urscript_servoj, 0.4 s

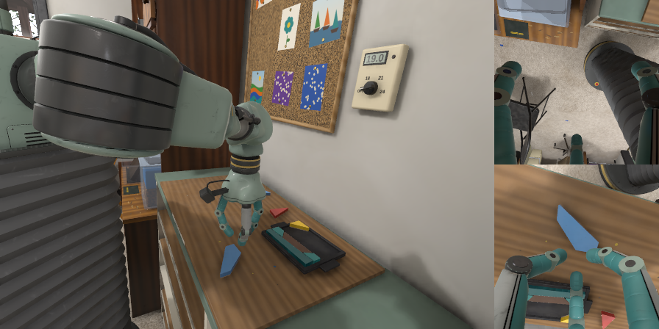R joints 87 121 -99 127 -124 95 122, 155 -544 79, 1 0 -100, 81 58 1, 30, tips 0 -23 147, 20 11 146, -20 11 146. L joints 109 40 -83 113 -114 128 -60, 416 176 296, 0 0 -100, 0 -100 0, 142, tips 0 82 147, 71 -41 147, -71 -41 147. Torso joints 398. Base. Camera -256 -720 374, 88 37 -29, 41 -91 8
servoj([1.5204, 2.1173, -1.7229, 2.2237, -2.1725, 1.6618, 2.1295]) # right
rq_move(201) # right
set_thumb([0.000, -0.023, 0.147]) # right
set_index([0.020, 0.011, 0.146]) # right
set_middle([-0.020, 0.011, 0.146]) # right
servoj([1.9071, 0.7060, -1.4443, 1.9670, -1.9892, 2.2286, -1.0477]) # left
rq_move(0) # left
set_thumb([0.000, 0.082, 0.147]) # left
set_index([0.071, -0.041, 0.147]) # left
set_middle([-0.071, -0.041, 0.147]) # left
set_torso([0.398])
set_base([0.000, 0.000, 0.0000])

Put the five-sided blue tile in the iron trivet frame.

servoj([1.5012, 2.1926, -1.7365, 2.3009, -2.1832, 1.6467, 2.0631]) # right
rq_move(202) # right
servoj([1.9069, 0.7042, -1.4456, 1.9646, -1.9899, 2.2285, -1.0485]) # left
set_base([0.000, 0.000, 0.0005])
